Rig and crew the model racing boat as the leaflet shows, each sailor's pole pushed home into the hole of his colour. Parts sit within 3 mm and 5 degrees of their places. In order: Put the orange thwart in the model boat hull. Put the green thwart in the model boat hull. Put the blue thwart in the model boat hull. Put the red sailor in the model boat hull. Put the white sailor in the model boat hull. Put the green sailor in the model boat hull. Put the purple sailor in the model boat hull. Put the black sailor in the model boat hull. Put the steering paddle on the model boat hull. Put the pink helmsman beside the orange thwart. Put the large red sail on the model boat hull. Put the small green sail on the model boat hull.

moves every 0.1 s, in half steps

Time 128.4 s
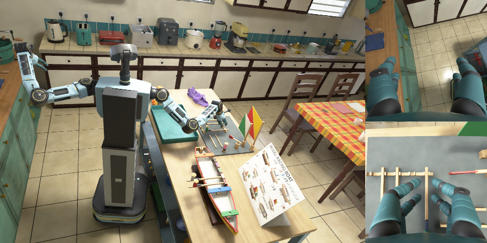C536 R626779636545588514528501404020t518482631i519518631m481518631r481482631e552745572 L286703629488578562599507510112t519566631i519434631m481434631r481566631e327710549

R500500500
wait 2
R502504500498500508500
R502510500497500514500
R502512500493500521500
R502514500492500525500
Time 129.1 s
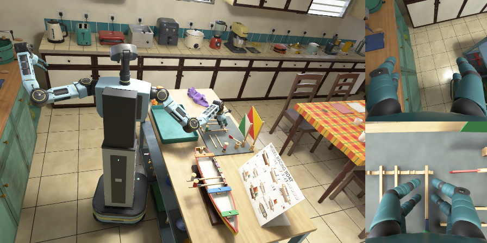C536 R626780636539591513528501404020t518482631i519518631m481518631r481482631e554744574 L286703629488578562599507510112t519566631i519434631m481434631r481566631e327710549

R502514500492500525500
R502514500492500525500
R502516500491500527500
R502516500491500527500
R502516500491500527500
